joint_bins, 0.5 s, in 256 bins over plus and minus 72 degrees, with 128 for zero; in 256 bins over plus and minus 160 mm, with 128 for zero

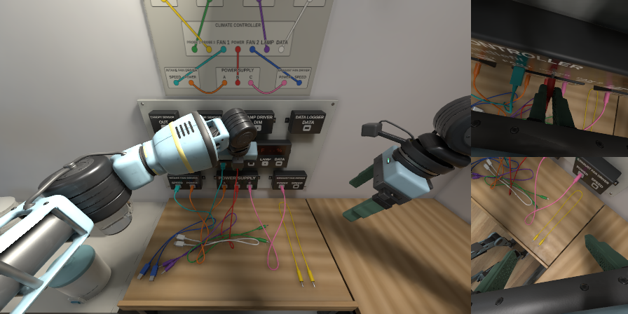R joints 106 68 -61 123 100 -90 2, 427 -271 305, 22 29 -93, 80 -60 0, 110. L joints 109 7 -77 75 60 -90 65, 622 -6 244, 45 0 -89, 1 -100 1, 11. Torso joints 447. Base. Head 0 34. Camera 178 0 581, 83 0 -55, 0 -100 0

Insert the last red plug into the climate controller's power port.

128 128 128 128 128 128 128 254 128 126 128 123 128 130 125 12 128 128 128 128 128 128
